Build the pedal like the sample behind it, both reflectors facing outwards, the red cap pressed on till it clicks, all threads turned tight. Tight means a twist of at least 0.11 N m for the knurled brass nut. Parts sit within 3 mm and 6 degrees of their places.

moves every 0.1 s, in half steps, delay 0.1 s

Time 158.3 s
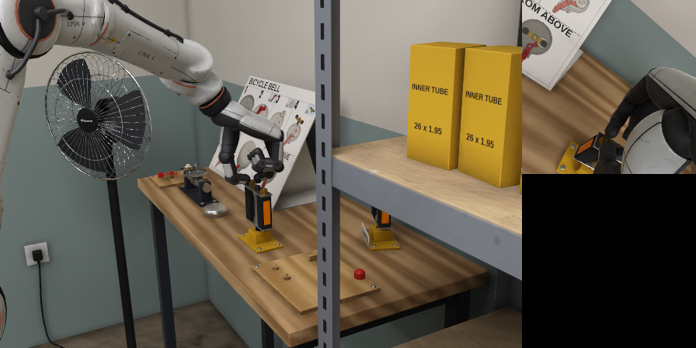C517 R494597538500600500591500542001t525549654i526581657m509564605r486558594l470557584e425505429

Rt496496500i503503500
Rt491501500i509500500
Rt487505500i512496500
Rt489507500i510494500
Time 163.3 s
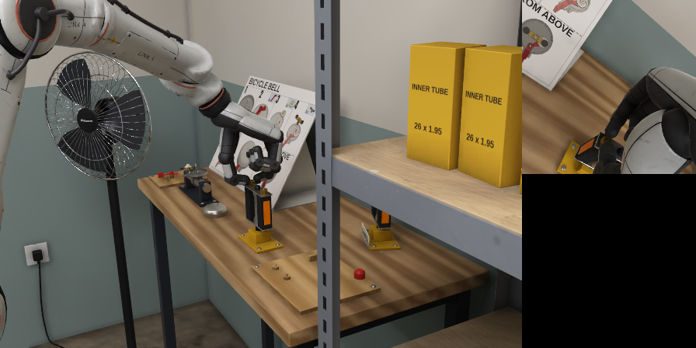C517 R494598538500600500591500542000t524549654i526580657m509562598r486557587l470557578e425505429

hold
Rm500501498r500502498
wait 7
Rt500502499i500498499m500500501r500500501l500500501
Rt500497500i500503500m500500503r500499503l500500502
Rt499495500i501505500m500500504r500499504l500499503
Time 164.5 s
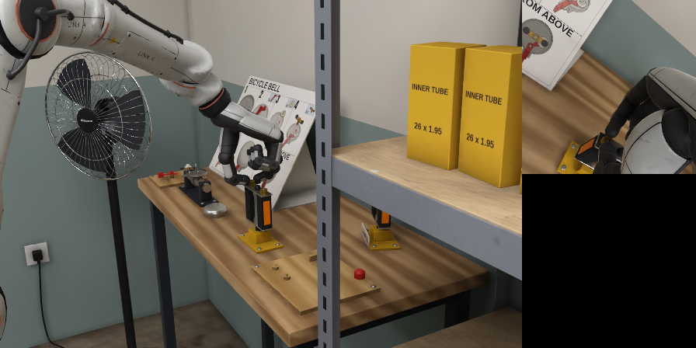C517 R494598538500600500591500542001t524549654i526580657m509563595r486559584l469558576e425505429

Rt495496500i504503500m500500504r500500504l501499503
Rt491500500i509500500m500500504r500500503l501499503
Rt488505500i511496500m500500503r500500503
Rt490506500i509494500m500500503l500500502
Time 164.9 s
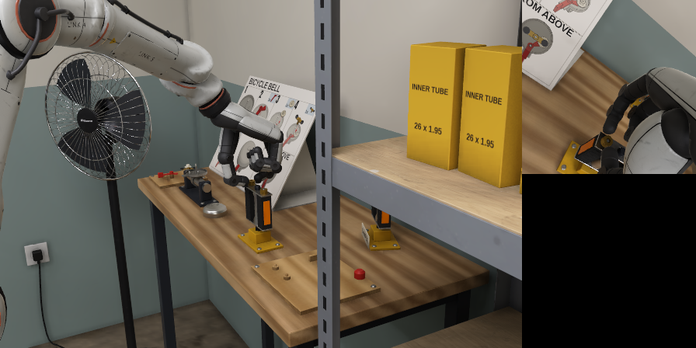C517 R494598538500600500591500542005t517546654i533583657m509563600r486558589l470557580e425505429

Rt496506500i503494500r500500502
Rt502506499i498494499m500500502l500500501
Rt505506499i495494498l501500501
Rt505504500r500500501
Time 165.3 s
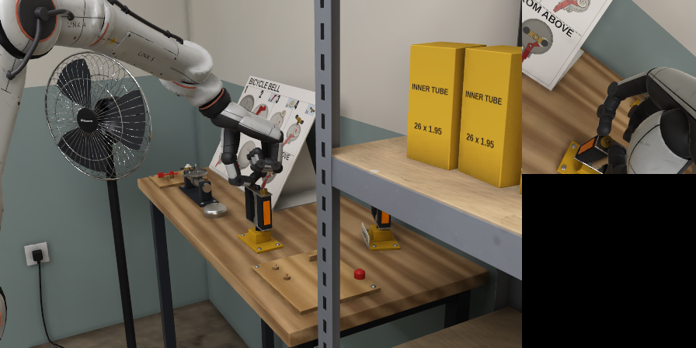C517 R494598538500600500591500542000t512554654i537576657m509563603r486558591l469557582e425505429

Rt504502500
Rt505501500i497498499m500501501r500500501l500500501
Rt506501499i496498498
Rt507500499i495499498
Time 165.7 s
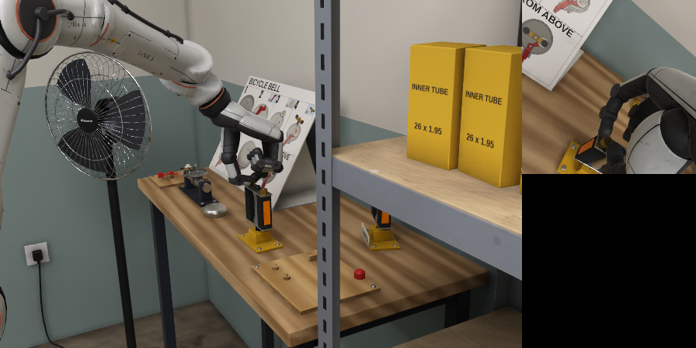C517 R494598538500600500591500542000t514554655i535577657m509563603r486558592l470557583e425505429

Rt508501498i495498498
Rt508501498i495498498
Rt508502498i496497498r500500501
Rt506503499
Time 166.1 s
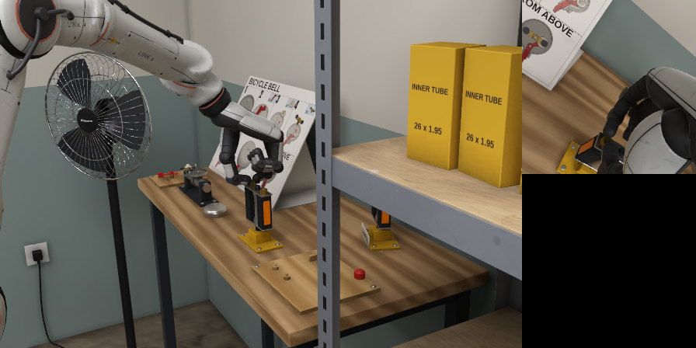C517 R494598538500600500591500542000t521550654i528579657m509564604r486558592l470557583e425505429

Rt503499501i498501500
Rt502496501i499504500m500500501
Rt501495500i499505499
Rt498496500i501504500
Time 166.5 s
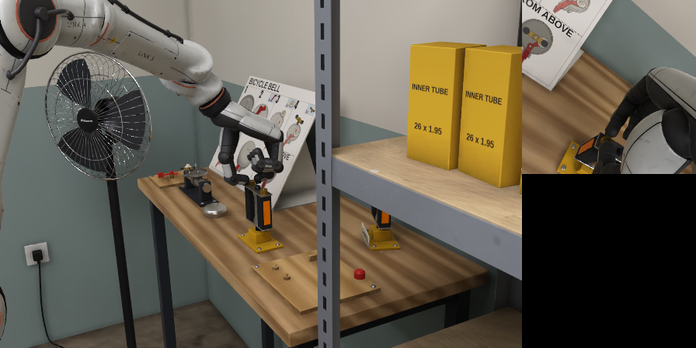C517 R494598538500600500591500542003t525548655i526582657m509564604r486558593l470557583e425505429

Rt492499500i506501500
Rt488503500i511497500
Rt488506500i512494500
Rt493507500i507494500
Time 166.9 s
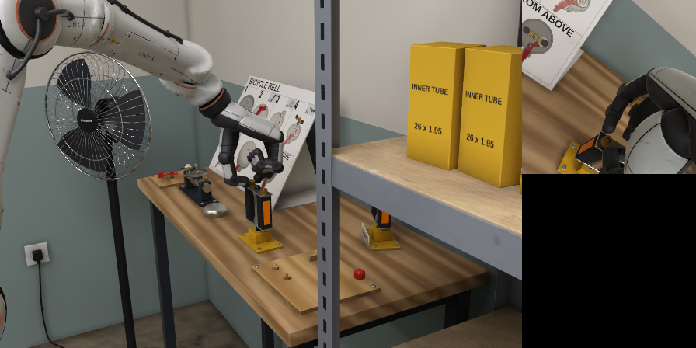C517 R494598538500600500591500542005t515547655i534583657m509564605r486558593l470557583e425505429

Rt499506499i501494499
Rt503506499i496494498
Rt505506499i496494498
Rt504503500i496497499
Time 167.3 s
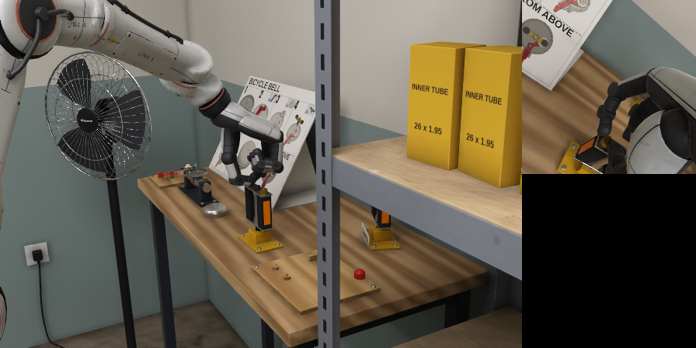C517 R494598538500600500591500542000t513555654i537575656m509564605r486558593l470557583e425505429

Rt504501499
Rt505501499i496498499
Rt507500499i496499498
Rt508501499i495499498
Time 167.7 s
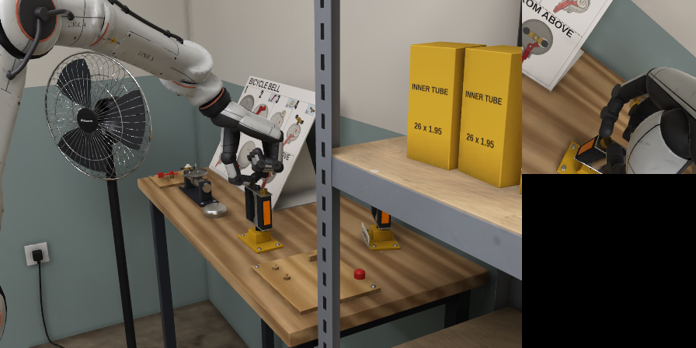C517 R494598538500600500591500542000t514553655i534577657m509564605r486558593l470557583e425505429

Rt508501499i495498498
Rt508502498i495498498
Rt507503498
Rt506503499
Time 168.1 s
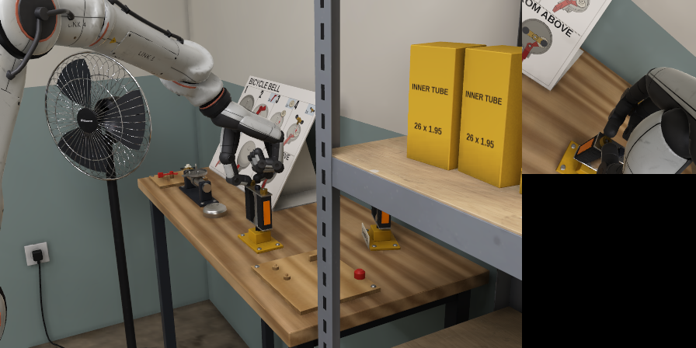C517 R494598538500600500591500542000t522550654i527580657m509564605r486558593l470557583e425505429

Rt503498500i499502500
Rt502495500i499505500
Rt500495500i500504500
Rt495497500i504502500
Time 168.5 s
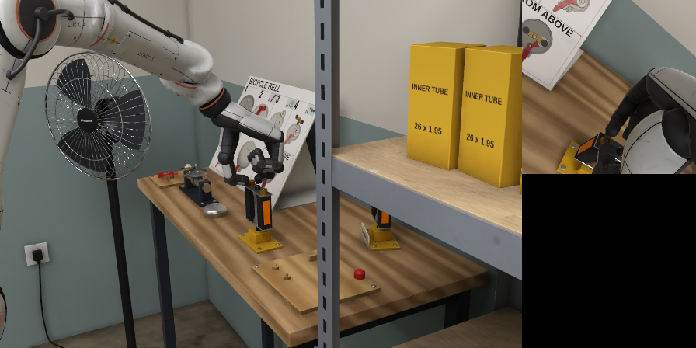C517 R494598538500600500591500542005t525547654i525583657m509564605r486558593l470557583e425505429

Rt489502500i509498500
Rt487505500i512495500
Rt491507500i509494500
Rt497506500i503494500
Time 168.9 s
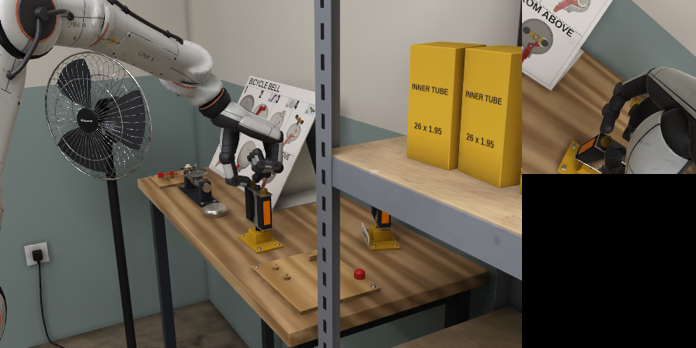C517 R494598538500600500591500542002t513549654i537581657m509564605r486558593l470557583e425505429

Rt502506499i498494499
Rt504506499i495494498
Rt504504500
Rt504502500i497498499
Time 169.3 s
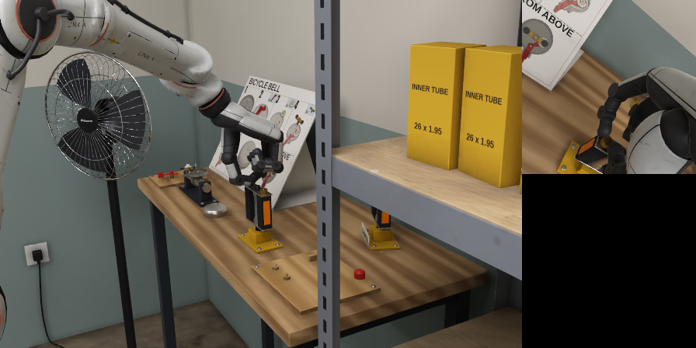C517 R494598538500600500591500542000t513555654i536575657m509564605r486558593l470557583e425505429

Rt505501499i497498498
Rt506500499i496498498
Rt507500499i495498498
Rt508501499i495498498
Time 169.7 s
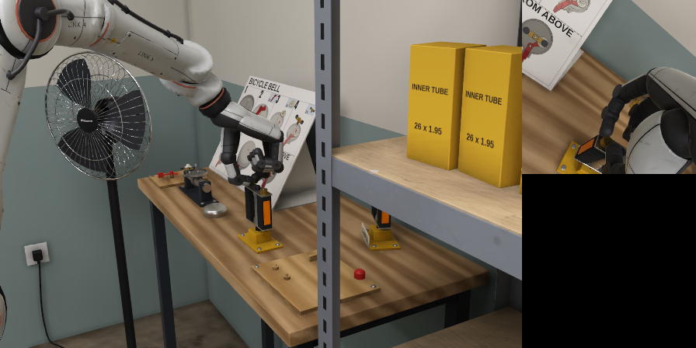C517 R494598538500600500591500542000t516553655i533578658m509564605r486558593l470557583e425505429

Rt508502499i495498498
Rt507502498i496497498
Rt506503498i498497498
Rt504499500i499501500
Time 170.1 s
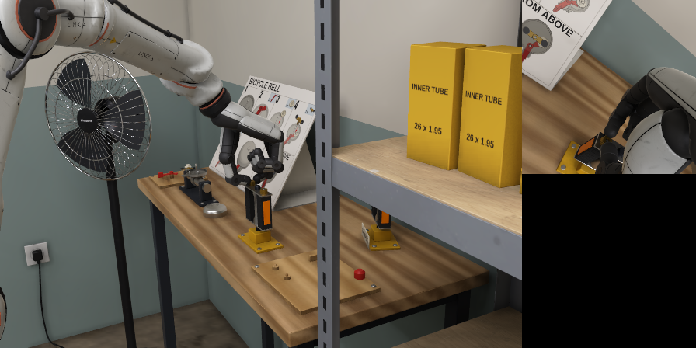C517 R494598538500600500591500542000t523550654i526580657m509564605r486558593l470557583e425505429

Rt502496500i499504499
Rt501495500i499505499
Rt497496500i502503500
Rt491500500i508500500
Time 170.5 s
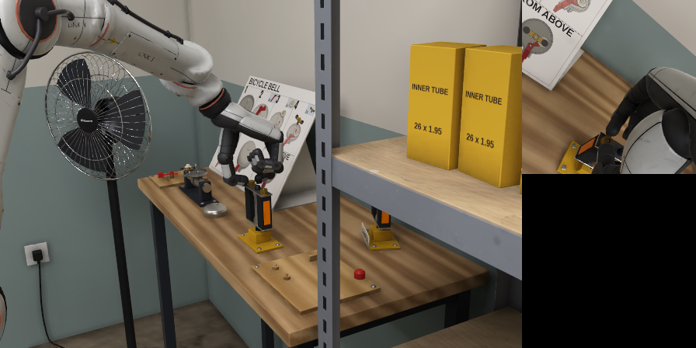C517 R494598538500600500591500542006t525546654i525584656m509564605r486558593l470557583e425505429

Rt487504500i512496500
Rt488506500i511494500
Rt494506500i505494500
Rt500506499i499494499
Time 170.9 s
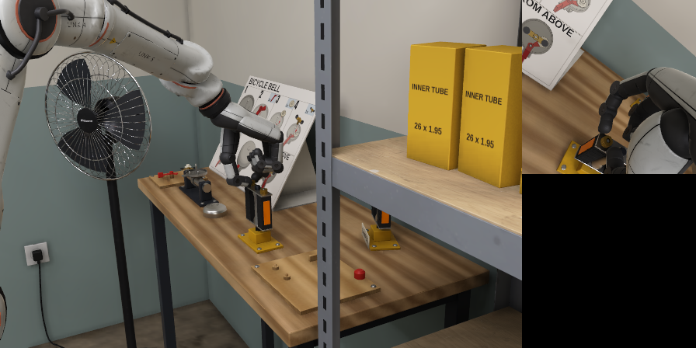C517 R494598538500600500591500542000t511550654i539579657m509564605r486558593l470557583e425505429

Rt504506499i495494498
Rt506505500
Rt504502500i497497499
Rt504501500i497498499
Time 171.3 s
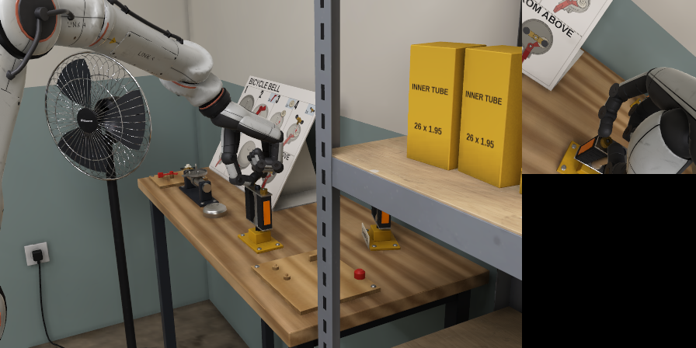C517 R494598538500600500591500542000t513555654i536576657m509564605r486558593l470557583e425505429

Rt505501499i496498498
Rt507500499i496499498
Rt508501499i495498498
Rt508501498i495498498
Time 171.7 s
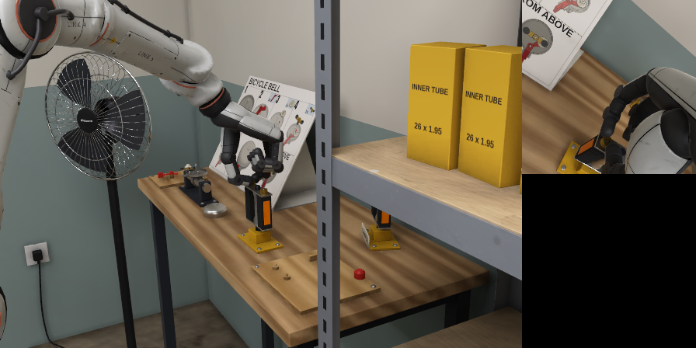C517 R494598538500600500591500542000t516552655i532578657m509564605r486558593l470557583e425505429

Rt508502498i495498498
Rt507503498
Rt505499500i499501500
Rt503497500i500503500
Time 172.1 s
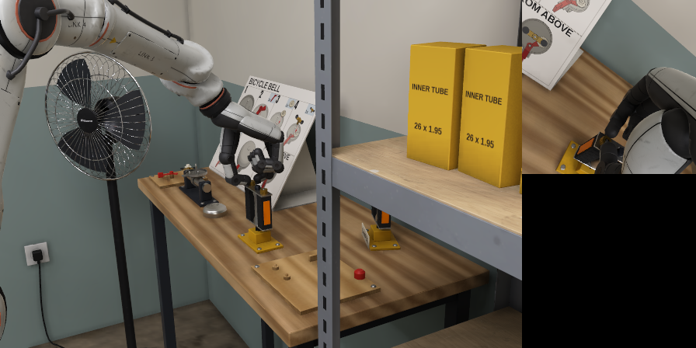C517 R494598538500600500591500542000t523550654i526580657m509564605r486558593l470557583e425505429

Rt502495500i499505500
Rt499496500i500504500
Rt493498500i505501500
Rt488502500i510497500
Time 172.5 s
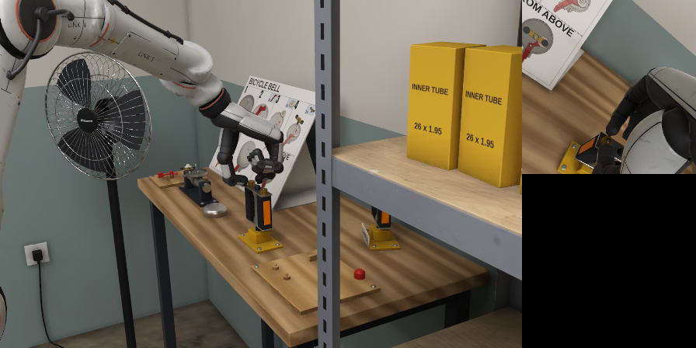C517 R494598538500600500591500542007t524546654i526584657m509564605r486558593l470557583e425505429

Rt487506500i512494500
Rt492507500i508494500
Rt498506500i502494499
Rt503506500i497494499
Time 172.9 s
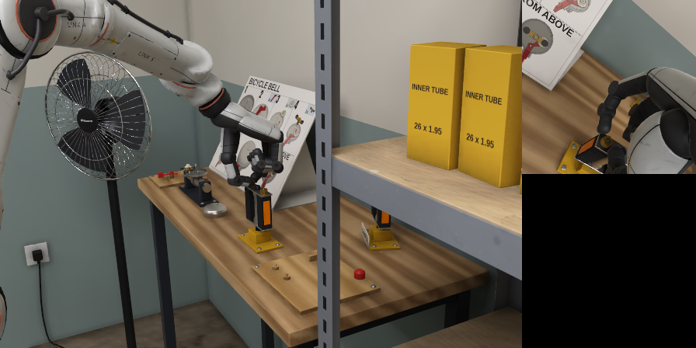C517 R494598538500600500591500542000t511552654i539578657m509564605r486558593l470557583e425505429

Rt505506499i495494498
Rt504503499i496497499
Rt504502499
Rt506501499i497498498
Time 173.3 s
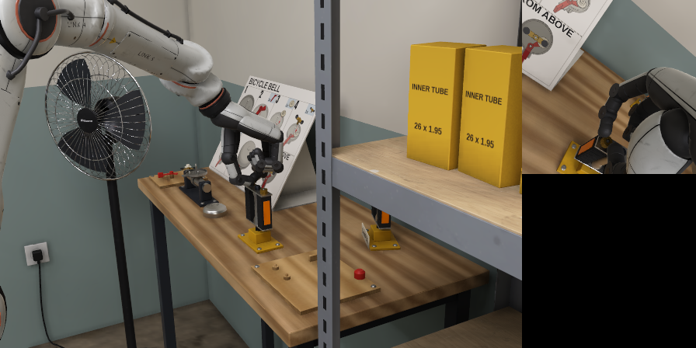C517 R494598538500600500591500542000t513554655i535576657m509564605r486558593l470557583e425505429

Rt506501499i496498498
Rt508501499i495499498
Rt508501498i495498498
Rt508502498i495498498
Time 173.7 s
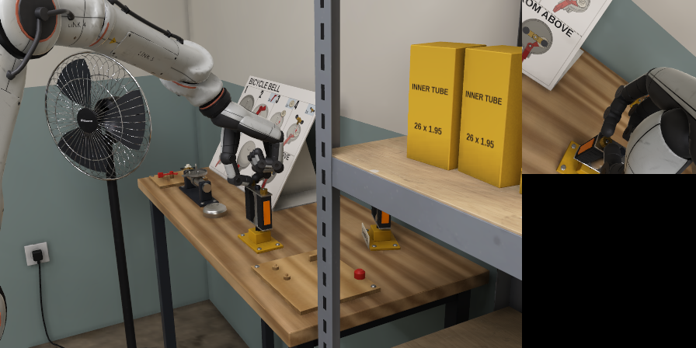C517 R494598538500600500591500542000t518552655i531579657m509564605r486558593l470557583e425505429

Rt507502498
Rt506503499
Rt503498500i499502500
Rt502495501i499505500
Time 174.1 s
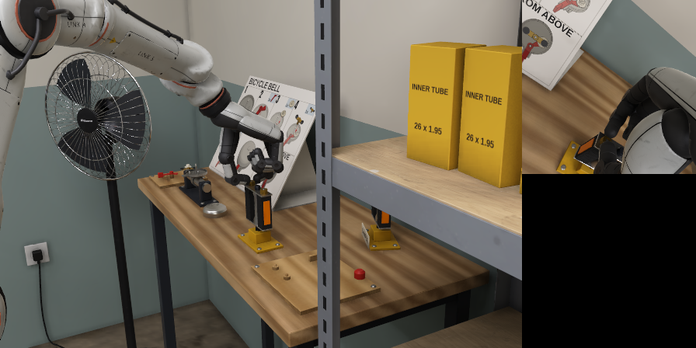C517 R494598538500600500591500542000t524550654i527580657m509564605r486558593l470557583e425505429

Rt500494501
Rt496496500i503503500
Rt490501500i508499500
Rt487505500i512495500
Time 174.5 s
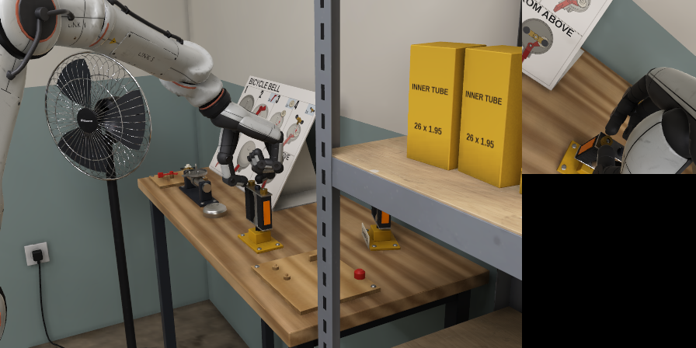C517 R494598538500600500591500542007t523545655i528584657m509564605r486558593l470557583e425505429

Rt489506500i510494500
Rt495506499i504494499
Rt501506499i498494499
Rt504507499i495494498
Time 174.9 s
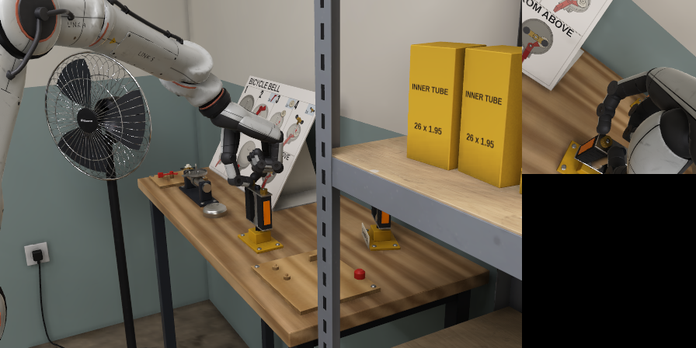C517 R494598538500600500591500542000t511553654i538576657m509564605r486558593l470557583e425505429

Rt505504500
Rt504502500
Rt505501500i497498499
Rt506500499i496498498
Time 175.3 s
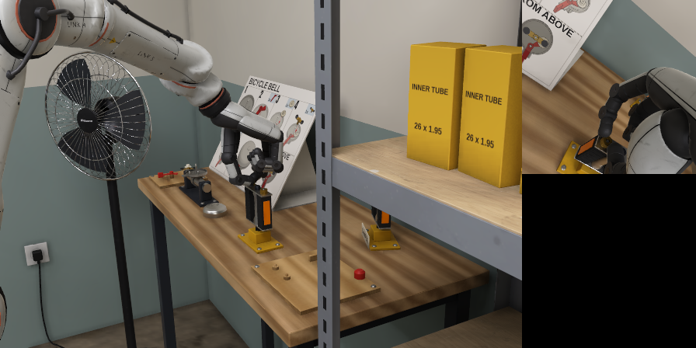C517 R494598538500600500591500542000t513555655i536576657m509564605r486558593l470557583e425505429

Rt507500499i495499498
Rt508501498i495498498
Rt508502498i495498498
Rt508502498i496498498
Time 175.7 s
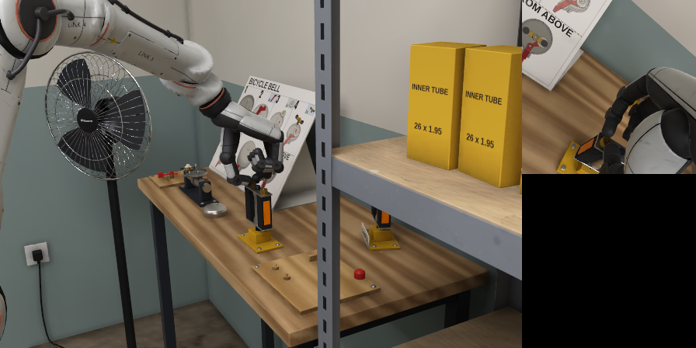C517 R494598538500600500591500542000t519551654i530579657m509564605r486558593l470557583e425505429

Rt507503499
Rt504499500i499501500
Rt503496500i499504500
Rt502495500i499505500
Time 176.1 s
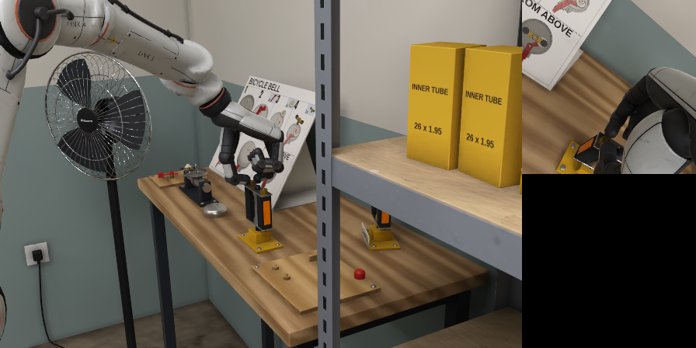C517 R494598538500600500591500542001t524550654i526580657m509564605r486558593l470557583e425505429

Rt498496500i501504500
Rt492499500i506501500
Rt487503500i511497500
Rt487506500i511494500
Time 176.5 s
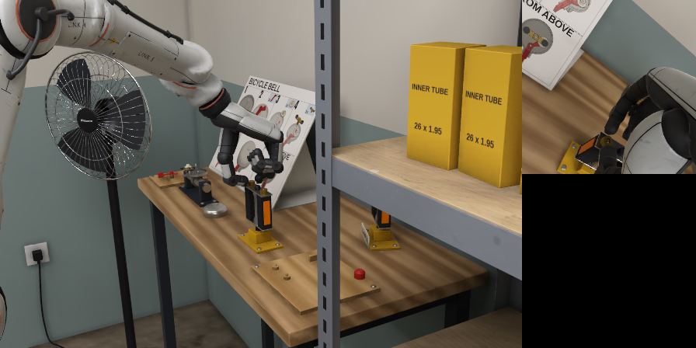C517 R494598538500600500591500542007t520546654i530584657m509564605r486558593l470557583e425505429

Rt493506500i507494500
Rt499506500i500494499
Rt504506500i496494499
Rt505506499i496494498
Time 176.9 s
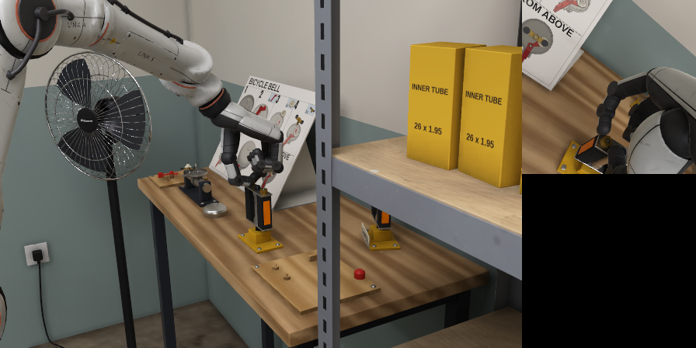C517 R494598538500600500591500542000t511553654i538577656m509564605r486558593l470557583e425505429

Rt504503500i497497499
Rt504502499i497498499
Rt505501499i496498499
Rt507500498i496499498
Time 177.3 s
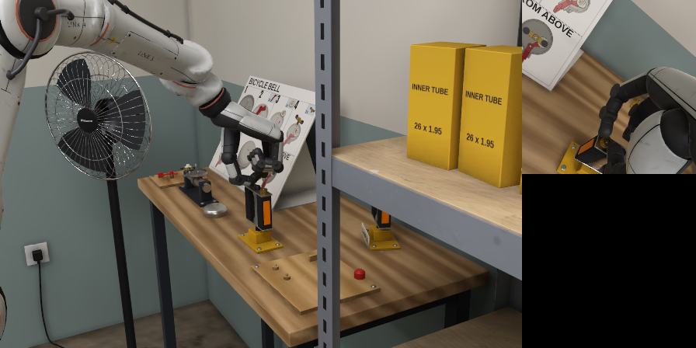C517 R494598538500600500591500542000t514554655i535576657m509564605r486558593l470557583e425505429

Rt508501498i495499498
Rt508501499i495498498
Rt508502499i495498498
Rt507502499
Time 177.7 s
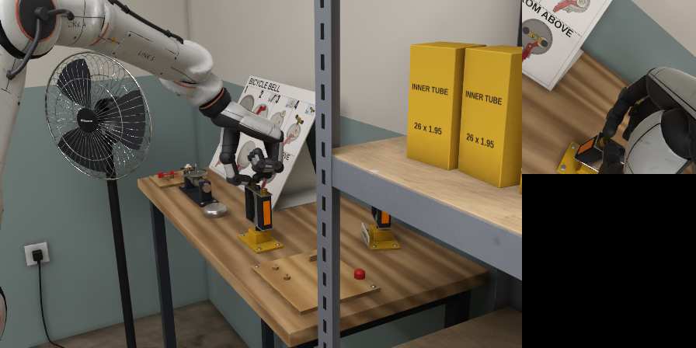C517 R494598538500600500591500542000t520551654i529579657m509564605r486558593l470557583e425505429

Rt506503499i499497499
Rt503497500i499502500
Rt502495500i499505500
Rt500495500
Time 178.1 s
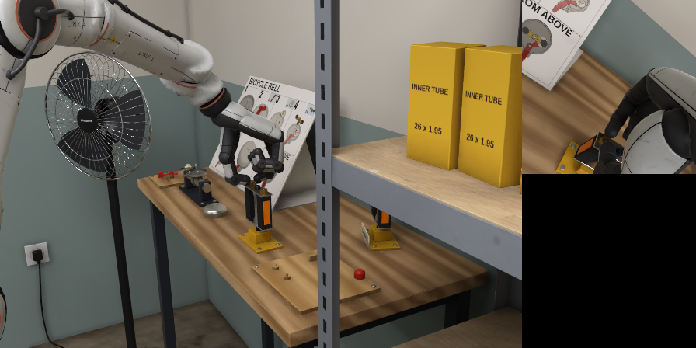C517 R494598538500600500591500542001t525549654i526580657m509564605r486558593l470557583e425505429

Rt495497500i504503500
Rt489502500i509499500
Rt487505500i512495500
Rt490507500i509494500
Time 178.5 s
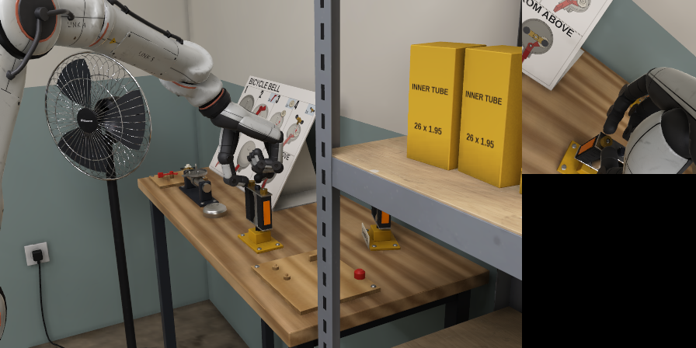C517 R494598538500600500591500542005t517547655i532583657m509564605r486558593l470557583e425505429

Rt497506500i503494500
Rt502506499i498494499
Rt505506499i496494499
hold
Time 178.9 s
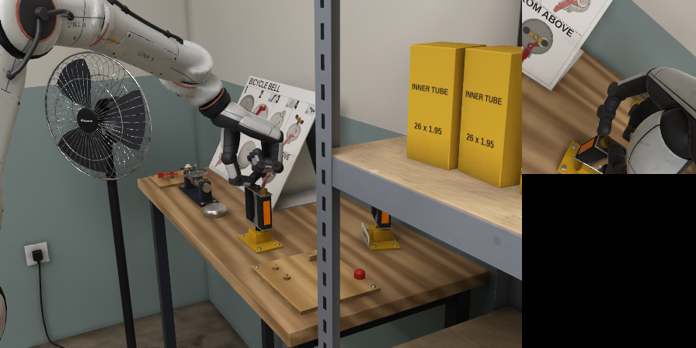C517 R494598538500600500591500542000t512554654i537576657m509564605r486558593l470557583e425505429

Rt504502500i497498499
Rt505501499i496498498
Rt506500499i495499498
Rt507500499i495499498
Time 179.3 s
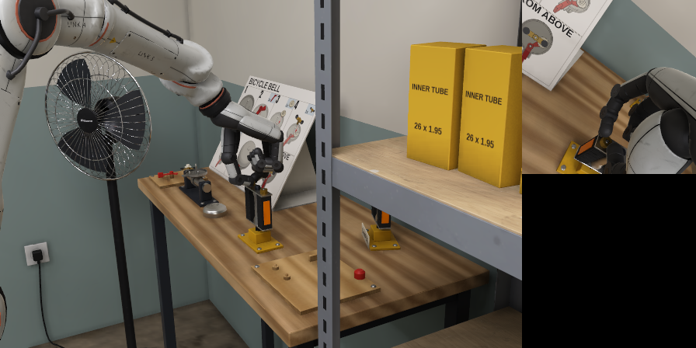C517 R494598538500600500591500542000t514554655i534577658m509564605r486558593l470557583e425505429

Rt508501499i495498498
Rt508502499i495498498
Rt507502498
Rt506503498
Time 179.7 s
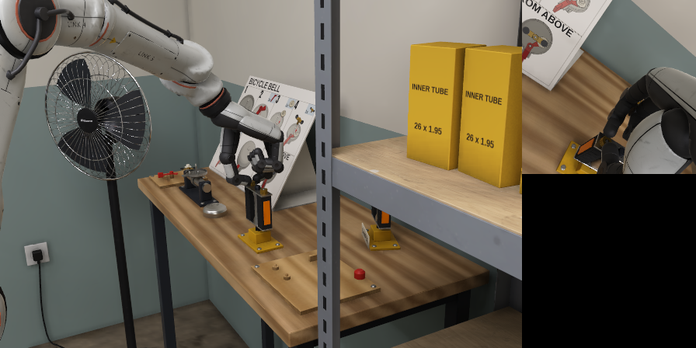C517 R494598538500600500591500542000t521551655i527579657m509564605r486558593l470557583e425505429

Rt503498500i499501500
Rt502495501i499504500
Rt501494500i499505499
Rt497496500i502504500
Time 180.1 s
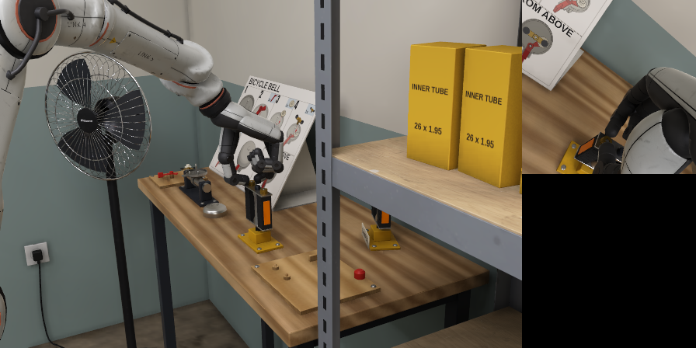C517 R494598538500600500591500542003t525548655i526582657m509564605r486558593l470557583e425505429

Rt491500500i507500500
Rt487504500i511496500
Rt489507500i511494500
Rt495507500i506494500
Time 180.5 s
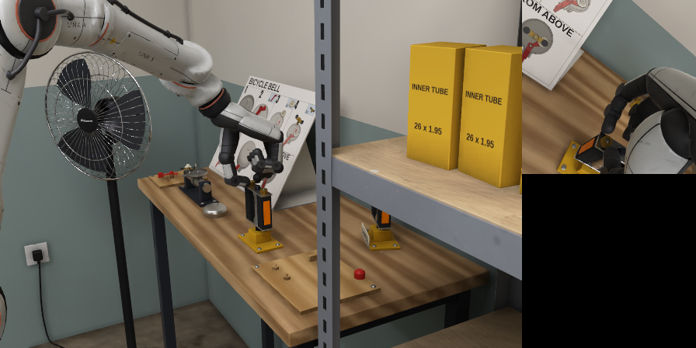C517 R494598538500600500591500542002t512549654i537580657m509564605r486558593l470557583e425505429

Rt501506499i500494499
Rt504506499i496494498
Rt505504500i496495499
Rt504502500i497497499
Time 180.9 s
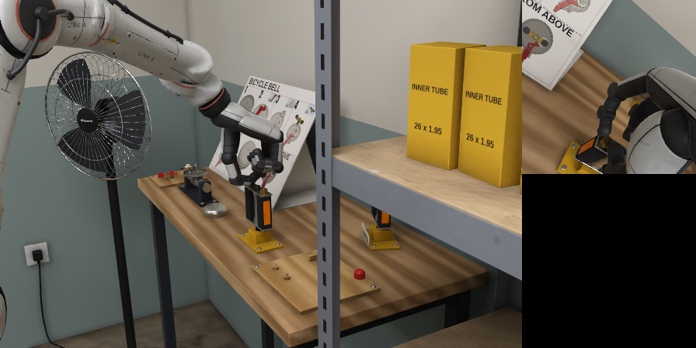C517 R494598538500600500591500542000t513555654i537575656m509564605r486558593l470557583e425505429

Ri497498499
Rt505501499i496499498
Rt506501499i495499498
Rt508500499i495499498
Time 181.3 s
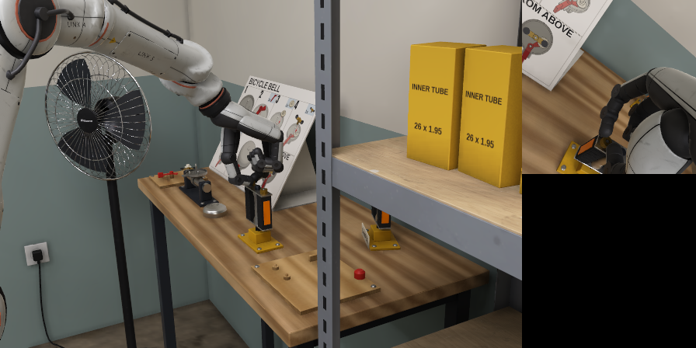C517 R494598538500600500591500542000t515553655i534577657m509564605r486558593l470557583e425505429

Rt508501498i495498498
Rt508502498i495498498
Rt507503498
Rt504499500i498501500
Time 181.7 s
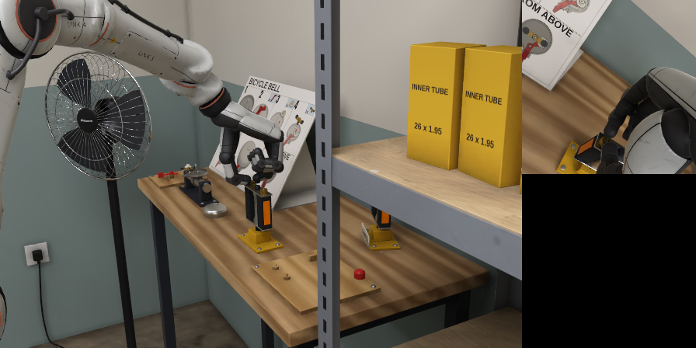C517 R494598538500600500591500542000t522550654i527579657m509564605r486558593l470557583e425505429

Rt503497500i499503500
Rt502495500i499505500
Rt500495500i501504500
Rt493498500i505502500
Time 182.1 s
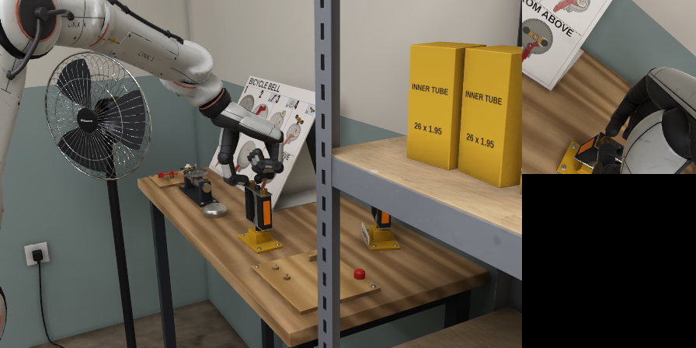C517 R494598538500600500591500542006t525546654i526583657m509564605r486558593l470557583e425505429

Rt488502500i510498500
Rt487506500i512495500
Rt492507500i508494500
Rt498506500i502494500
